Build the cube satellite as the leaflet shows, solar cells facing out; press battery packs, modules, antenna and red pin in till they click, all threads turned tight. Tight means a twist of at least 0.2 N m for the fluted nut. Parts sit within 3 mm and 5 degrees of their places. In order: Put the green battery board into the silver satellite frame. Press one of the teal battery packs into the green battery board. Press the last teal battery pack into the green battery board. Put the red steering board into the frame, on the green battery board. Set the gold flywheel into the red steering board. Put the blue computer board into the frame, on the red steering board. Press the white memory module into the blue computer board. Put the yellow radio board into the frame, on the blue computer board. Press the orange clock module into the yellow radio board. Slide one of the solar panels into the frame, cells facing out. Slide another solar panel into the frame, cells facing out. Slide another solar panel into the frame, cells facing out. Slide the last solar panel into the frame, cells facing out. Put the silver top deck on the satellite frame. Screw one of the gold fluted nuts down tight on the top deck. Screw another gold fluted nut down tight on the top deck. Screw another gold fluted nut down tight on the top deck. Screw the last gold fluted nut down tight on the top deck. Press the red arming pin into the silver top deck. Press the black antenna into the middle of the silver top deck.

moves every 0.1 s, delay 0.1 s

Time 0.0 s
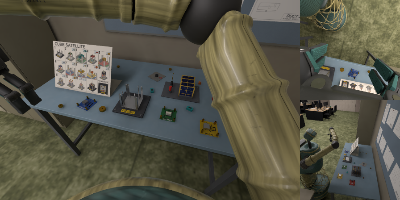C543 R413559309500600500405500530112e531514328

hold
R500498500
R500494500e500494500
R500489500e500488500
R500484499e500483500
R500480499e500481500
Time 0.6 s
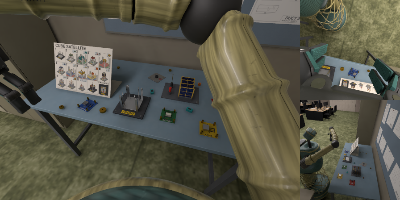C543 R413558309500600500405500530112e531515327

R500475500e500478499
R500476500e500478499
R500478500e500479500
R500479500e500479500
R500479500e500479500
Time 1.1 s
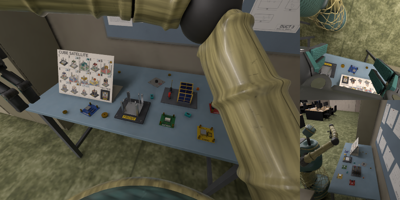C543 R413557309500600500405500530112e531514327

R500480500e500480500
R500480500e500480500
R500480500e500480500
R500480500e500480500
R500481499e500481500
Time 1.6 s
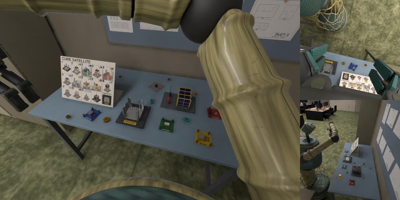C543 R413557309500600500405500530112e531515327

R500481499e500481500
R500480500e500481500
R500480500e500481500
R500482500e500481500
R500482500e500481500
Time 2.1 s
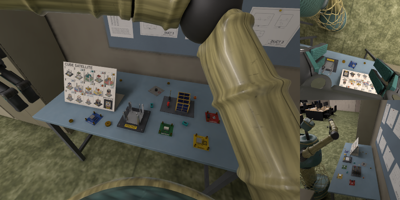C543 R413557309500600500405500530112e531515327

R500481500e500481500
R500481500e500481500
R500483500e500482501
R500486500e500483502
R500491499e500488501
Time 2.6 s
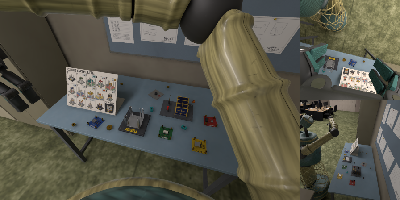C543 R413557309500600500405500530112e531514327

hold
hold
hold
hold
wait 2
B500500505
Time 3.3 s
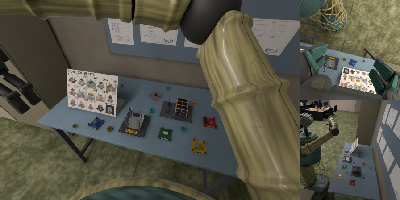C543 R413559309500600500405500530112e531514328

B500500512
B500500520
B500500527
B500500535
B500500542
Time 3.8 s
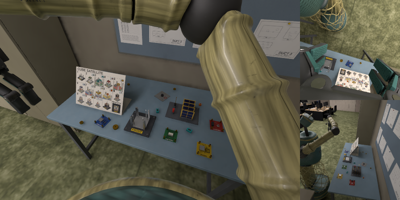C543 R413559309500600500405500530112e532514327

R499500500 B500500548
B500500555
R499500499 B500500561
B500500566
B500500570
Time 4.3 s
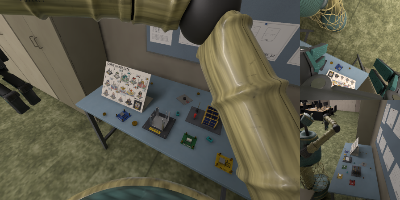C543 R413559309500600500405500530112e533514327

B500500574
B500500577
B500500580
B500500582
B500500581
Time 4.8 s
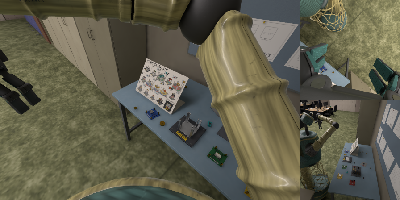C543 R413559309500600500405500530112e534514326

B500500582
B500500581
B500500579
B500500577
B500500574
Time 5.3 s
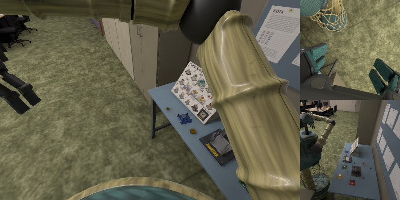C543 R413559309500600500405500530112e531514327

B500500570
B500500566
B500500559
B500500554
B500500548
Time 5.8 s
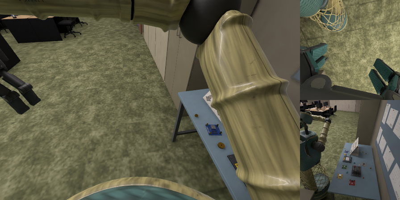C543 R413559309500600500405500530112e531514327

B500500543
B500500535
B500500527
B500500520
B500500512
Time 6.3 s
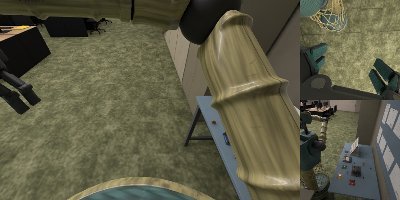C543 R413559309500600500405500530112e531514327

R501500501
B505500500
B514500499
B523500500
B532500500
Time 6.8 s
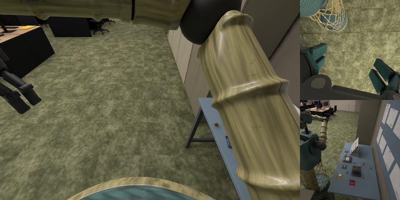C543 R413558309500600501405500530112e530514327

B540500500
B547500500
B554500500
R501500502 B559500500
B562500500
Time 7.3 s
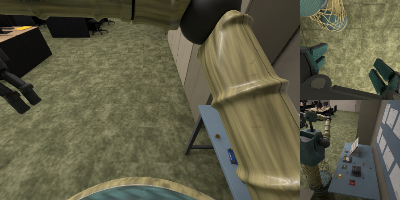C543 R413559309500600500405500530112e530514325

B566500500
B567500500
B568500500
B566500500
B562500500
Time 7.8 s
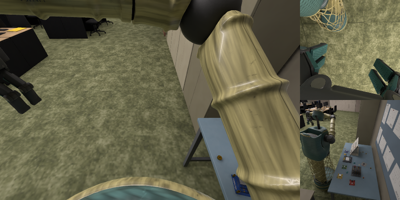C543 R413559309500600500405500530112e530514324

B560500500
B554500500
B549500500
B541500500
B532500500
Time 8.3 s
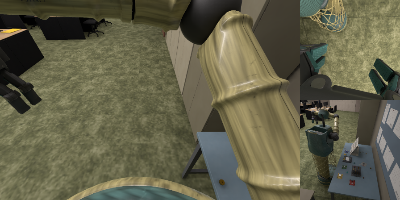C543 R413559309500600500405500530112e530514325

R499499496 B525500500
B515500500
B506500500
B501500496
B500500490
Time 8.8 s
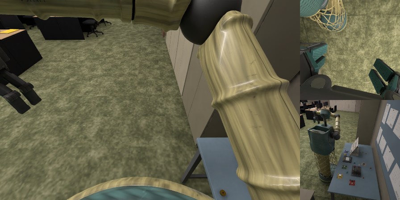C543 R413559309500600500405500530112e531514327

B499500482
B499500475
B500500468
R501499499 B500500462
B499500455
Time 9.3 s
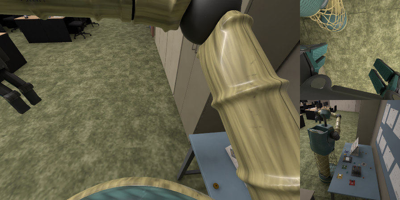C543 R413559309500600500405500530112e529514328

B499500449
B500500443
R500500500 B500500438
B500500433
R501500500 B500500430
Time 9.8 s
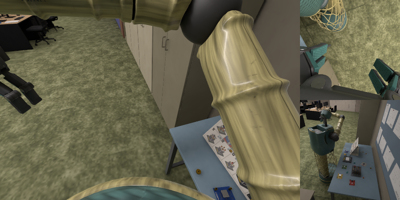C543 R413559309500600500405500530112e528514328

B500500426
B500500424
B500500420
B500500419
B500500417
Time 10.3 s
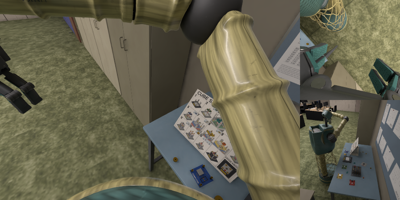C543 R413559309500600500405500530112e528515329

B500500418
B500500417
B500500418
B500500421
B500500423
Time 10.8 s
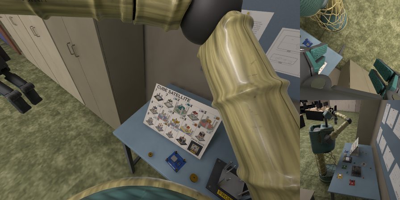C543 R413559309500600500405500530112e528515329

B500500425
B500500429
B500500434
B500500439
B500500443
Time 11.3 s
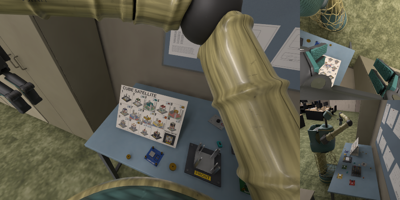C543 R413559309500600500405500530112e528515328

B500500449
B500500455
R499500499 B500500461
B500500468
B500500475
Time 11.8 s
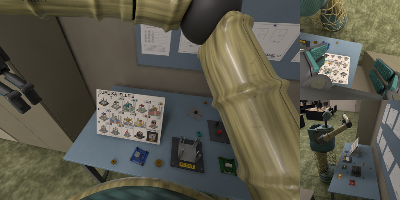C543 R413559309500600500405500530112e530515328

B500500482
R499500499 B500500489
hold
hold
R510507501500502500460e514486494
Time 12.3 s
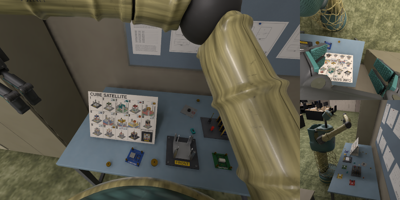C543 R413559309500600500405500530112e531514328

R524514502500505500460e527481494
R537518502500508500460e537492501
R544523503500509500460e543502506
R547527504500510500469e547505507
R547527504499510500500e547506505
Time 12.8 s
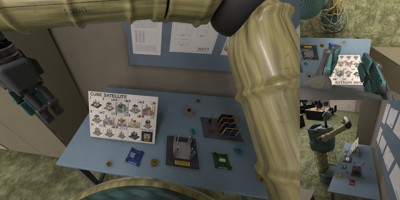C543 R430568310500600501409499542047e546510327

R547526503499510500500e546506503
R548526503500510499500e545507501
R548527503500510499500e546507500
R547527503500510500500
R547527503499510500500
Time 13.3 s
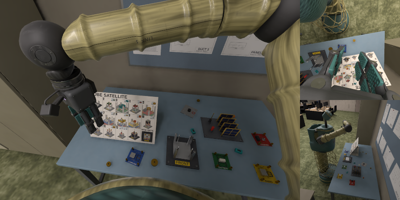C543 R457584312499600501419499559040e572514329

R547527503499510499500
R546526504500510499500
R546526504500510499500
R546527503500510499500
R547527503500510500500
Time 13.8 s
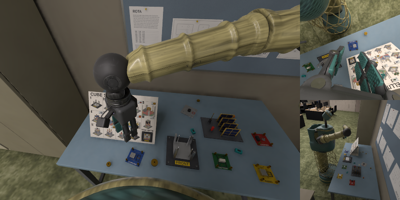C543 R483600314500600500432500573040e598520325

R547526503500510500500
R546526503500510499500
R545527503500510499500e543518482
R546527503500510499500e544521480
R547526503500510499500
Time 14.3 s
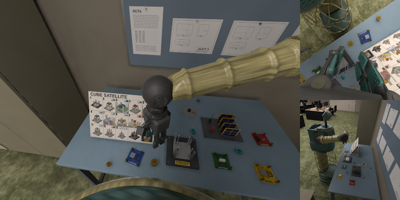C543 R509615315499600500448500585040e624528316

R547527503500510500500
R546527503500510500500
R546526503500510499500
R547526504500510499500e538522467
R547527504500510499500e538525465
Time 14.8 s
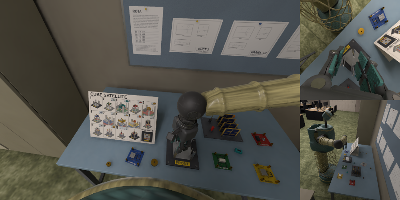C543 R535630317499600500465500594040e647539300

R547527503500510499500e535523463
R546527503500510499500e532521462
R547527504501511499500e529521460
R547527504501511499500e527521459
R547527503500510499500e525521459
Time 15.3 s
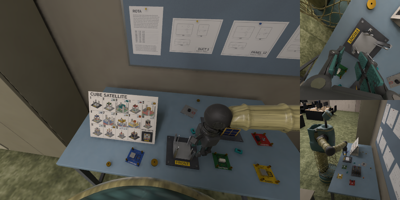C543 R562646319499600500485500599040e667553279

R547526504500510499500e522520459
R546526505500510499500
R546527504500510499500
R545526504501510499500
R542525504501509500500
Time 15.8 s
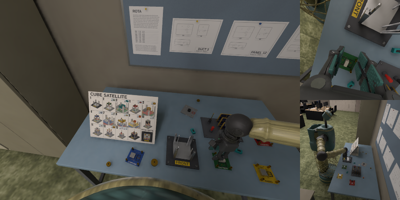C543 R588661321500600500504501600040e679563256

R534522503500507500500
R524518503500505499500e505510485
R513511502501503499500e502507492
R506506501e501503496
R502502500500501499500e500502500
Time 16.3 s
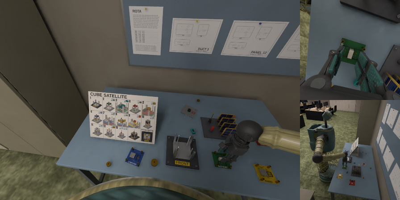C543 R602671322499600500514500599040e682569244

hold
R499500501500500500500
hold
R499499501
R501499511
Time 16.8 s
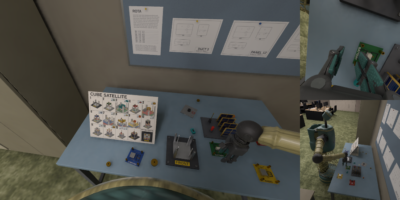C543 R602671322500600500515500599040e682570244

R502500522
R503503533500499500500
R504507538500499500486
R503515526
R501522511e498511511
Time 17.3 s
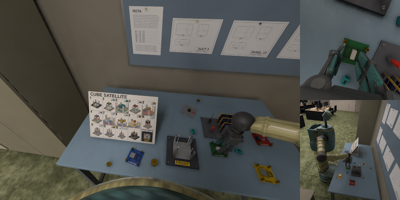C543 R604674337500600500514500599037e680568255

R500521502
R500515500
R499507500
hold
hold
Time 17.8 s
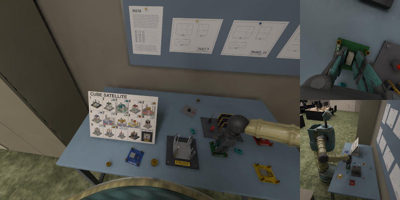C543 R604682338500600500514500599026e678572259

R500500499501500500474
hold
hold
hold
hold
hold
